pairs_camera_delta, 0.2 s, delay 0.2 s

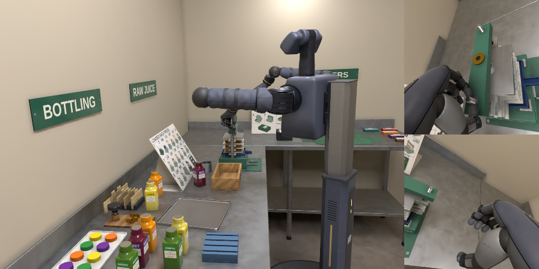R 352 -195 2008, 5 98 21, -90 -5 43, 52, tips 15 13 124, 21 80 125, 4 80 125, -13 81 122, -27 83 109. L 166 -23 1798, 5 98 21, 33 18 -93, 5, tips 17 -32 107, 18 -60 108, 7 -44 68, -10 -41 60, -22 -41 55. Base. Camera 1414, -5 -98 -21

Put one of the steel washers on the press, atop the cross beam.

R: position x=+0 y=+0 z=+0 grip=+1 thumb thumb_x=+0 thumb_y=+0 thumb_z=+0 ring ring_x=+0 ring_y=+0 ring_z=+0 little little_x=+0 little_y=+0 little_z=+0 | L: position x=+0 y=+1 z=+0 rotation rx=-0.1 ry=+0.0 rz=+0.0 grip=+1 thumb thumb_x=+0 thumb_y=+1 thumb_z=+0 index index_x=+0 index_y=-1 index_z=+0 middle middle_x=+0 middle_y=+0 middle_z=-1 ring ring_x=+0 ring_y=+0 ring_z=+0 little little_x=+0 little_y=+0 little_z=+0 | base forward=+0 left=+0 turn_left=+0.0
